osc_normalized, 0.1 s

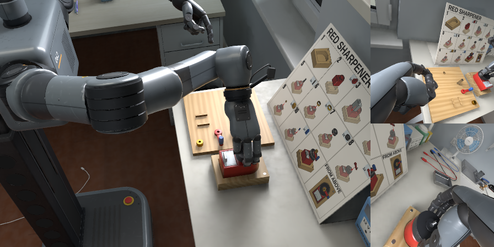R 565 -272 969, 0 1 -100, -2 -100 -1, 55, tips 17 8 124, 26 79 125, 6 78 125, -13 41 66. L 476 113 1065, -28 -77 -58, -93 7 35, 0, tips 35 -77 94, 30 -110 121, 6 -40 65, -13 -37 60. Base. Camera 390 -865 1690, 3 70 -71, 99 -12 -7

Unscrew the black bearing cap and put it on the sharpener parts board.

[0.000, 0.000, 0.000, 0.000, 0.000, 0.021, 0.20, 0.000, 0.015, 0.000, 0.000, 0.000, 0.000, 0.000, -0.009, 0.000, 0.000, 0.000, 0.000, 0.000, 0.000, 0.000, 0.000, 0.000, 0.000, 1.00, 0.000, 0.000, 0.000, 0.000, 0.000, 0.000, 0.000, 0.000, 0.000, 0.000, 0.000, 0.000, 0.000, 0.000, 0.000]
